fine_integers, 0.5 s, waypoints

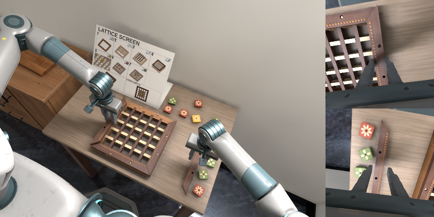R 465 -350 57, 0 0 -100, 1 100 0, 45. L 470 79 62, 0 0 -100, 1 100 0, 31. Base. Camera 98 -303 940, 51 18 -84, 41 -91 5
46526,-35038,5697,-180,-31403,28,4509,46972,7850,6165,-207,-31412,-8,3109,0,0,0

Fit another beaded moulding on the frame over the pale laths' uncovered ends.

46542,-35037,2672,-317,-31391,12,4509,46912,7929,4993,-206,-31411,-9,2109,1,3,0
